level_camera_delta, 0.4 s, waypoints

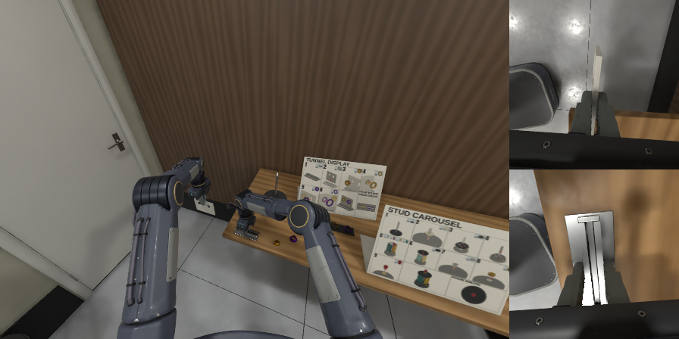R -40 751 510, 0 100 0, 35 0 94, 22. L -255 630 590, 0 100 1, 35 -1 94, 5. Base. Camera 774, 0 59 81, 100 0 0

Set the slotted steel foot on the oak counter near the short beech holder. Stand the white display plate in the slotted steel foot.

R499503500500500500524 L500500500500500500495 B500500500
